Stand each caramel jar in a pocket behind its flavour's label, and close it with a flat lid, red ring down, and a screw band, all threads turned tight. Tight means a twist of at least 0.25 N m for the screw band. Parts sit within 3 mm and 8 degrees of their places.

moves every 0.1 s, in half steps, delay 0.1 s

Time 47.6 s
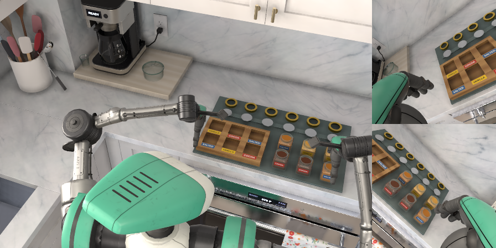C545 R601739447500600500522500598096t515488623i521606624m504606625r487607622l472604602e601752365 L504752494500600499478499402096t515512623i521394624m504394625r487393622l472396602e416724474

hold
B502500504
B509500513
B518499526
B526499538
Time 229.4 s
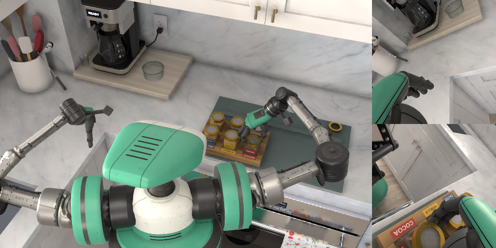C545 R558792524500600500400500499048t514515624i524578625m507578625r491540560l479540554e601739449 L411762505500600499510499400096t515512623i521394624m504394625r487393622l472396602e350744433

R493498505500586500500i499497500r499501498l500501498e495668455
R501500502500604500500t503509499i499499499m499499499e483634446
R500498500500612500500t503509499r500502500
R499500498500614500500t503510499i500499500r500502500
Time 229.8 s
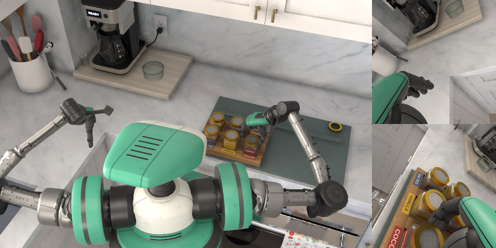C545 R558792524500600500421500561049t514513624i524577625m506577625r490541557l478541552e602771438 L411762505500600499510499401096t515512623i521394624m504394625r487393622l472396602e350744433

R499500498498612501500t504513499i500497500m500498500
R500500500498612501500t504515499i500495500m500496500r500501499
R498502501498612501500l500501499
R498502501499612498500t503512498r500501499
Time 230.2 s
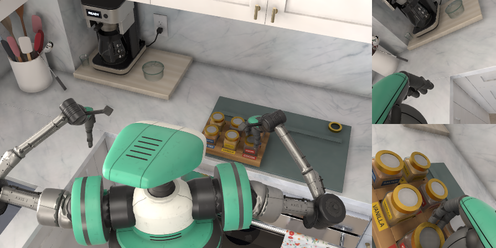C545 R558792524499600499489501599048t514515624i524578625m506577625r490543557l478541552e600778432 L411761505500600499510499401096t515512623i521394624m504394625r487393622l472396602e350744433

R498504501497610499500t503510499i499496500m500497500
R500506500497606499500t503508499m501498500
R502506499496606500500t504507500i499497500l500500501
R504506499495608498500r500499501l501499501e469300590
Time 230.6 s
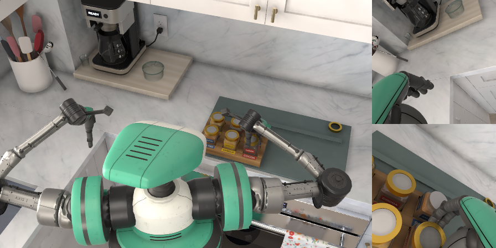C545 R558792524499600501562500579048t514515624i524579626m506578626r490543556l478542551e603760441 L411761505500600499510499401096t515512623i521394624m504394625r487393622l472396602e350744433

R506504498495610498500m500496499l501499502
R502504499495610498500r500499501
R502502499496606500500t502512498i499494499m500492498r500499502
R500502500496594500500t502522495i499489498m500488497r500500501e437442564
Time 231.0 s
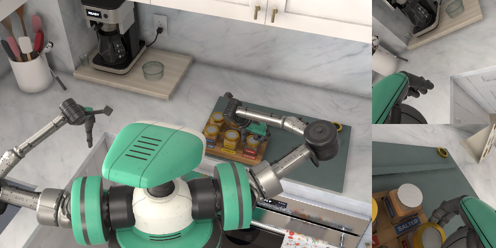C545 R558793524500600501599500512048t516516625i524579626m506579625r490542558l479541553e594727459 L411762505500600499510499401096t515512623i521394624m504394625r487393622l472396602e350744433

R500502500497578499500t502530492i498485497m499484496r499500499e440442545
R501500497497560499500r499501498l500501499
R501500497497544499500t504528493i498486498m499485496
R501500497498534501500t506526494m500486496r500501498l500501499
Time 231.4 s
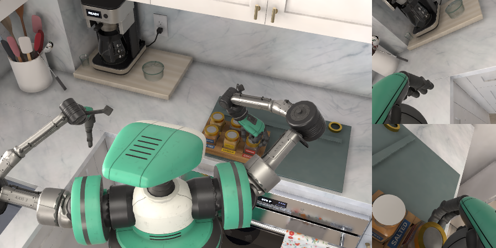C545 R558793524500600501592500462046t512517624i524578625m506578625r490542557l478541552e582717469 L411762506500600499510499401096t515512623i521394624m504394625r487393622l472396602e350744433

R500500496498524501500t509524495i498488499m500487497l500500499
Rt511522496i497490499m500488497
Rt512519497i497492499m499490498
R499500498500502500500t511517497m499491498
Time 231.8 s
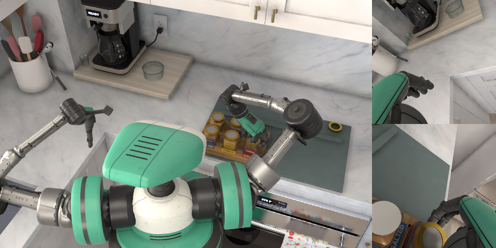C545 R558793524500600500587500450046t511517624i525578626m507578625r490543556l478542551e581717471 L411762505500600499510499401096t515512623i521394624m504394625r487393622l472396602e350744433

Rt510516498i498492499m499492498
Rt510516498
R502500499500500500500t506509499i499496499m499496499
R500498500500494500500t500501500i500499500m500499500
R501498502500492500500t499500500i500501500m500501500
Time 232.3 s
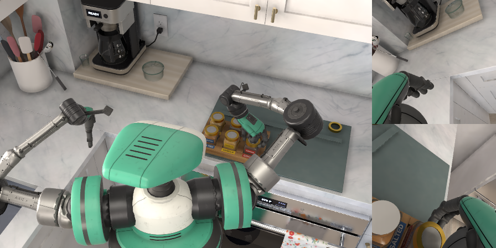C545 R558793523500600500587500451047t512516624i524578626m506578625r490543556l478542551e581717471 L411762505500600499510499401096t515512623i521394624m504394625r487393622l472396602e350744433

Rt500499500i500502500m500502500
Rt500499500i500502500m500503500
R500498500500500500500t501498500i500503500m500503500
R502486499t502493500i500505500m500506500r500499502l500499501
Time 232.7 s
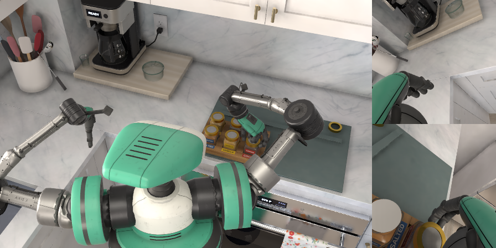C545 R558792524500600500589500454052t511514624i524581626m506581625r490543556l478542551e581717471 L411762505500600499510499401096t515512623i521394624m504394625r487393622l472396602e350744433

R503462501500498500500t502494500m500503500r500500504l500499503e492474486
R517444506500496500500t502497500i499502500m500502500r500499504l500499503e490464476
R545440516500490500500r500498506l501498506e503476471
R572456525500482500500t501500500e515490468
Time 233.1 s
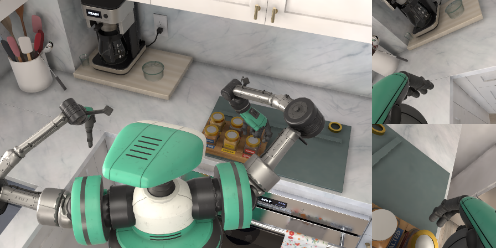C545 R560784525500600500590500456061t514508624i524585626m506585625r490542560l478540554e580713468 L411762505500600499510499401096t515512623i521394624m504394625r487393622l472396602e350744433

R590480531500474500500t501500500r500499504l500500503e517494467
R598504534500466500500l500500502e522508470
R600514535502458499500r500500502
R598520536502452499500l501500501
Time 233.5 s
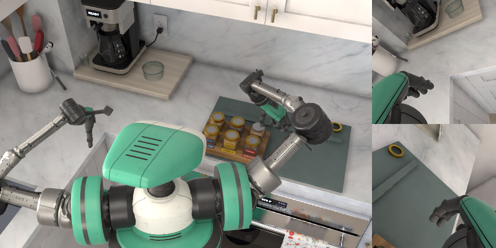C545 R579781531499600499597501475061t515509624i523585626m506585625r490540565l478539559e584712462 L411762505500600499510499401096t515512623i521394624m504394625r487393622l472396602e350744433

R598522534504446499500
R598524534504444499500
R596526535504442499500
R596528535503442497500
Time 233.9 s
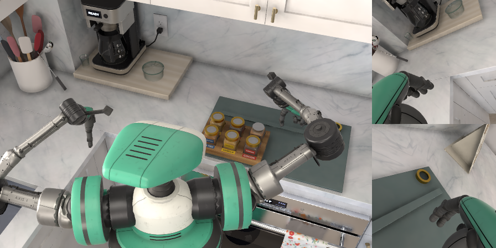C545 R600785539498600500599502513061t515509624i523585626m506585625r490540566l479539559e593721454 L411762505500600499510499400096t515512623i521394624m504394625r487393622l472396602e350744433

R596530535503444497500e528550474
R597530537504446499500e521546483
R598528536504450499500
R599532534504456499500
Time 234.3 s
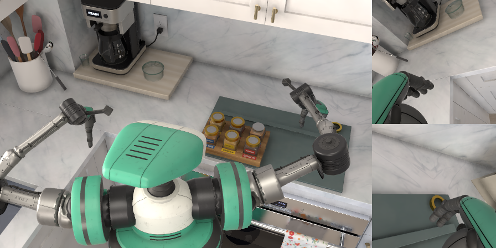C545 R620791547499600499587501550061t515509624i523585626m506585625r490540566l479539559e599731449 L411762505500600499510499401096t515512623i521394624m504394625r487393622l472396602e350744433

R601532533502462499500
R598532530501470497500
R588528527503480497500
R572526523504488499500
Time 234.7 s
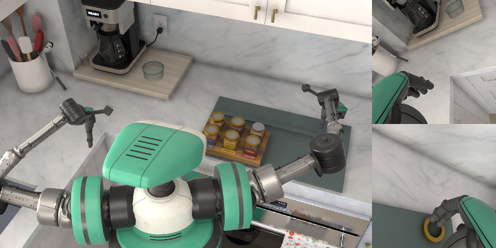C545 R640797553499600498571502570061t515509624i523585626m506585625r490540566l479539559e598736454 L411762505500600499510499401096t515512623i521394624m504394625r487393622l472396602e350744433

R552522518
R533516513
R516508507
hold
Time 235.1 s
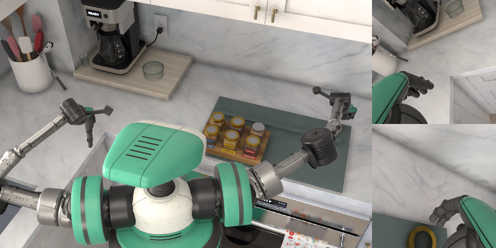C545 R649801557499600499568501573061t515509624i523585626m506585625r490540566l479539559e595739464 L411762505500600499510499401096t515512623i521394624m504394625r487393622l472396602e350744433

R500500500501500497500
hold
hold
R500500500
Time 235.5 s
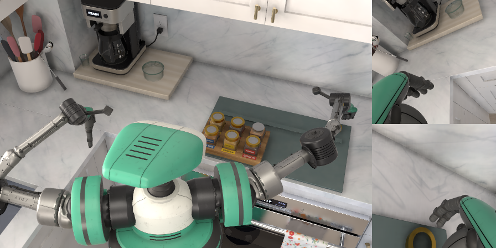C545 R649802557500600500568500573061t515509624i523585626m506585625r490540566l479539559e595739464 L411762505500600499510499401096t515512623i521394624m504394625r487393622l472396602e350744433

R500508500
R502522499
R504532499t500502500m500499500
R502530499t501508500i500497500m500497500r500500499
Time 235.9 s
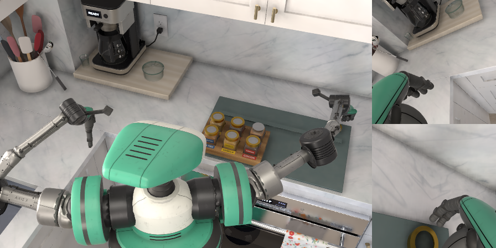C545 R649805557500600500568500573061t515509624i523585626m506585625r490540566l479539559e595740465 L411762505500600499510499401096t515512623i521394624m504394625r487393622l472396602e350744433

R500520500t500504500i500496500m500496500r500500501
R498508501t500505500i500496500m500495500r500500501
R500502500t500503500i500495500m500495500
Rt500505500i500497500m500498500r500500499
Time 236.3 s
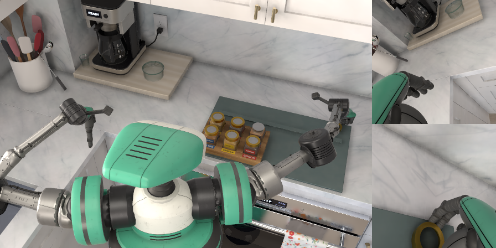C545 R649808557500600500568500573051t515514624i523581626m506580625r490540567l479539559e595742466 L411762505500600499510499401096t515512623i521394624m504394625r487393622l472396602e350744433

R500500500t501516498i500493499m500494499r500500497l500500498
Rt502526494i499489498m500489497
R493490499500498500500t502522495m500490497r500500497l501500497
R478466498500494500500t501519497m499489498r500500497
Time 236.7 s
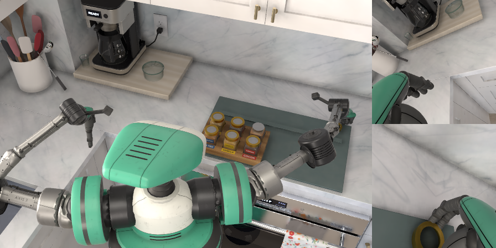C545 R649808557500600500568500573047t515518624i524580625m507579625r490540564l479539558e594742466 L411762505500600499510499401096t515512623i521394624m504394625r487393622l472396602e350744433

R453448495501480502500t501514498i499491499m500492498r500500497l501501498
R423440490501454502500t500512499i499493500m500493499r500500497l500500498
R404446486500430500500t500509499i500495500m500496499r500500497l500500498
R402456487500412500500t500508499i500496500l500500498
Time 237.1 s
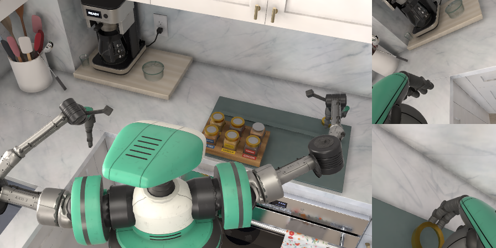C545 R638798555500600500550500587047t515516625i523579626m506578625r490540560l479540555e599740456 L411762505500600499510499400096t515512623i521394624m504394625r487393622l472396602e350744433

R411468488501402502500t500506499m500497499r500501498l500501498
R422474488501398502500i500497500m500497500
R428478488501398502500r500502500l500501500
R432480486501398502500t501509499i499496499r500501500
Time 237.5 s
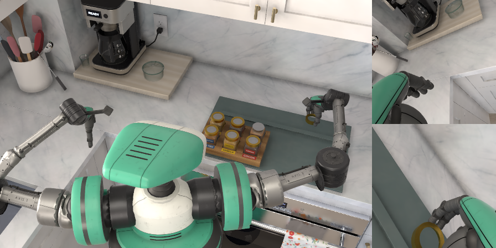C545 R618791552501600500474500597048t515516624i524579626m506579625r490541558l479541553e601744450 L411762505500600499510499401096t515512623i521394624m504394625r487393622l472396602e350744433

R434482485501398502500i499495499m500496499r499501499
R435482487501398502500l500500499
R434484490499400503500r500501498
R432486491499400503500t500509499m500496499
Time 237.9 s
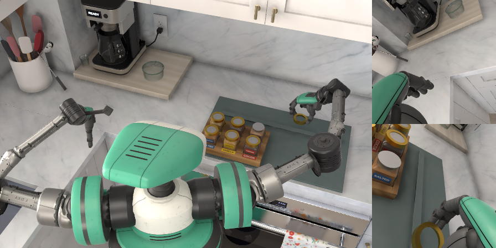C545 R606788549501600500422500562048t515516624i524579625m506578625r490542558l478541552e598739458 L411762505500600499510499401096t515512623i521394624m504394625r487393622l472396602e350744433

R428488492501398502500t500510499l500501499
R425488489501398502500
R418488488498398501500
R409488487498398501500
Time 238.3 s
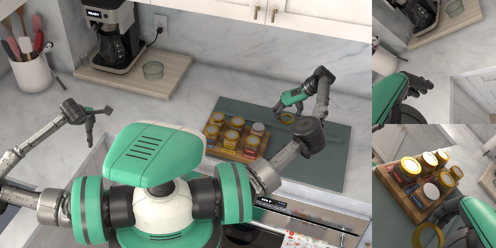C545 R591786547500600501400500495048t515516624i524579625m506578625r490543556l478542551e588736473 L411762505500600499510499401096t515512623i521394624m504394625r487393622l472396602e350744433

R402490485498408501500
R404492486499428503500
R418496488499452503500
R437502488498474501500
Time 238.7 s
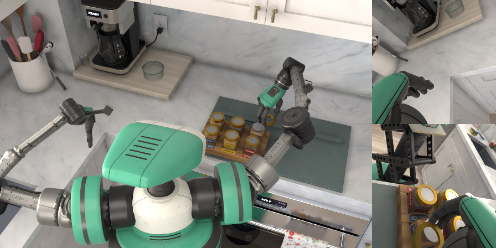C545 R572784544500600500420500440048t515516624i524579625m506578625r490543556l478542551e581733480 L411762505500600499510499401096t515512623i521394624m504394625r487393622l472396602e350744433

R460504492500490500500
R481504497
R494502500499500503500
hold
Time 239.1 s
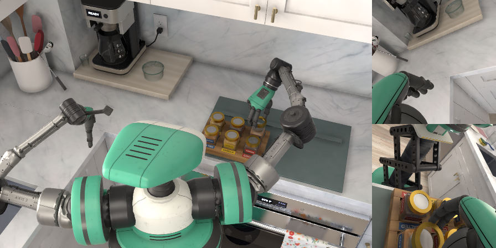C545 R565784543500600500425501434048t515516624i524579625m506578625r490543556l478542551e581731480 L411762505500600499510499401096t515512623i521394624m504394625r487393622l472396602e350744433

hold
R497512499t501509499
R497524499
R497526499502500499500
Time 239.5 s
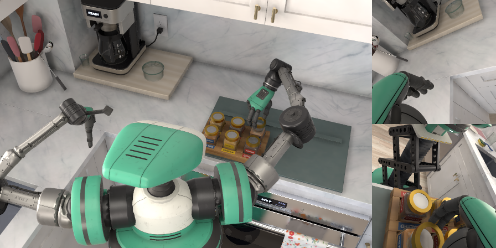C545 R565786543500600500425500434048t515516624i524579625m506578625r490543556l478542551e581732480 L411762505500600499510499401096t515512623i521394624m504394625r487393622l472396602e350744433

R499522498
R499516498
R500510500500504500500
R500506500500526500500
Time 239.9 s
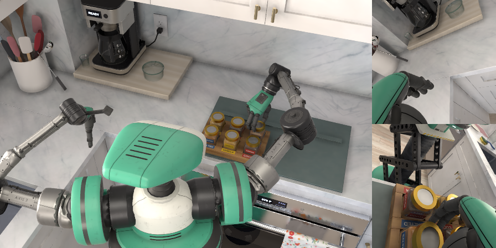C545 R564790543500600501425500434048t515516624i524579625m506578625r490543556l478542551e581733480 L411762505500600499510499401096t515512623i521394624m504394625r487393622l472396602e350744433

R500506500500554500500
R502506499498582501500
R502502499498602501500
R500502500500610500500
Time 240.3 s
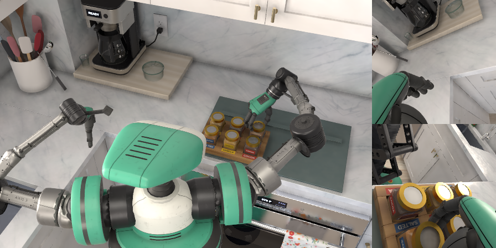C545 R565791543501600500404501472048t515516624i524579625m506578625r490543556l478542551e588734473 L411762505500600499510499400096t515512623i521394624m504394625r487393622l472396602e350744433

R499502498501610502500t501510499i499495500
R497502499501608502500
R496502500501606502500
R494502500501604502500
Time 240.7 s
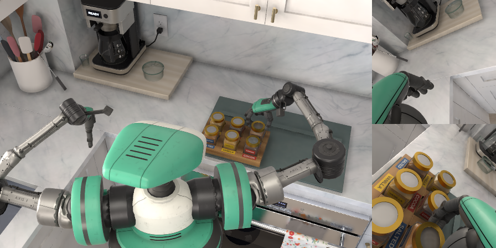C545 R566791542501600499413501549048t514515624i523578625m506578625r490543556l478542551e600741453 L411762505500600499510499400096t515512623i521394624m504394625r487393622l472396602e350744433

R494500500501604502500
R494500500501606502500
R496500500500606500500t505510499i500497500m500497500
R495500498498606501500
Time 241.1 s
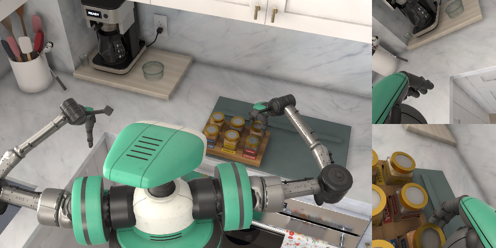C545 R565791542499600499480501598048t512515624i523578626m506578625r490543556l478542551e603758442 L411761505500600499510499401096t515512623i521394624m504394625r487393622l472396602e350744433

R495502498497610499500
R497504497497612499500t505509499
R499506498497612499500l501499500
R499506498496612500500e454376585
